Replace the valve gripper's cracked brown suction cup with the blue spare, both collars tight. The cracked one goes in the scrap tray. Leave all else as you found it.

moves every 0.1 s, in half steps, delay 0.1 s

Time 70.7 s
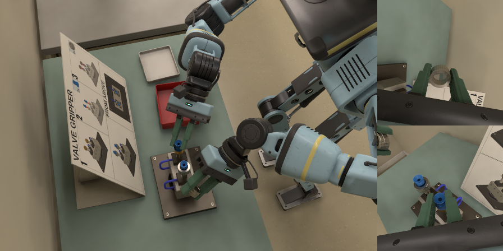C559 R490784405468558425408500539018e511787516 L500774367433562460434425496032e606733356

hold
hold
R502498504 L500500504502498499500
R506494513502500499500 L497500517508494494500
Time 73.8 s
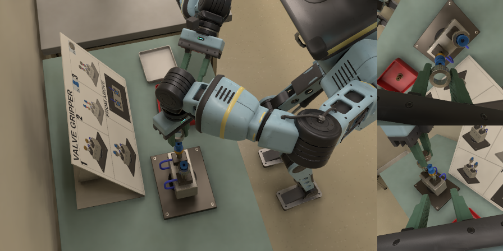C559 R499766444469556423407500538038e502788542 L493778408501600500425501434032e564725378

L500542500
L500532500
L500518500
hold
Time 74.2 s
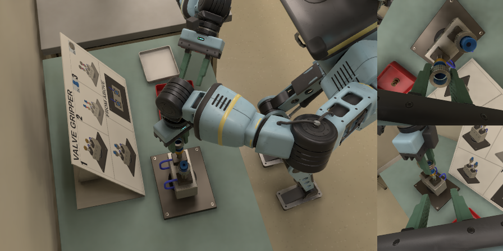C559 R499766444469556423407500538038e502788542 L493787408501600500425501434032e563728377

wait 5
L502500499
L502502499
L502506499
L500508500
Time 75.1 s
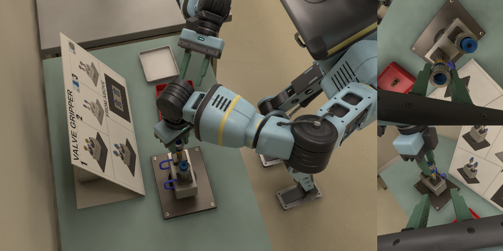C559 R499766444469556423407500538038e502788542 L493787407501600500425501434032e563729376

L500510500
L500510500
L500510500
L500510500
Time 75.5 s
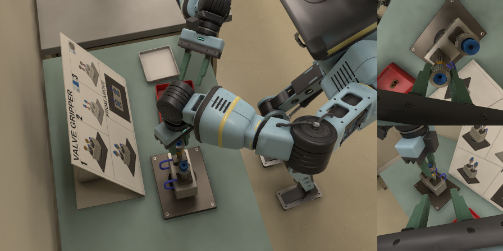C559 R499766444469556423407500538038e502788542 L493789407501600500425501434032e563729376

L500510500
L500510500
L500508500e498512496
L500508500
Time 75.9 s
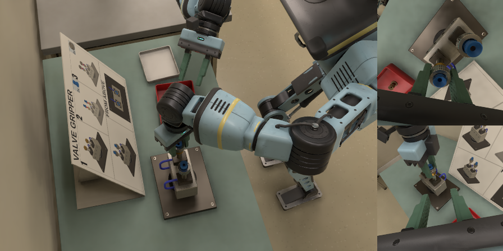C559 R499766444469556423407500538038e502788542 L493791407501600500425501434032e563730376

L500508500
hold
hold
L500504500498548501500
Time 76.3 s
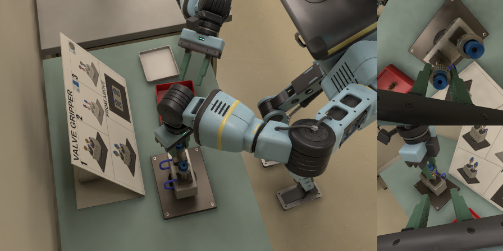C559 R499766444469556423407500538038e502788542 L493792407501600500425501434032e563731376

L500504500498596501500e497508499
L500504500498614501500
L500504500498614501500e496514497
L500504500498616501500
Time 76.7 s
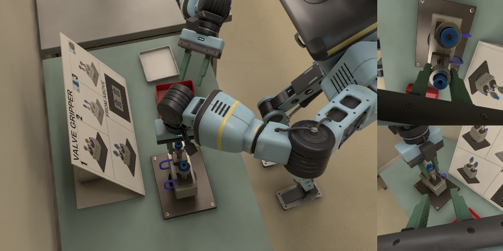C559 R499766444469556423407500538038e502788542 L493792407501600500400501494032e563732375

L500504500498616501500e498512496
L500504500498616501500
L500504500498616501500e498514496
L500504500498616501500
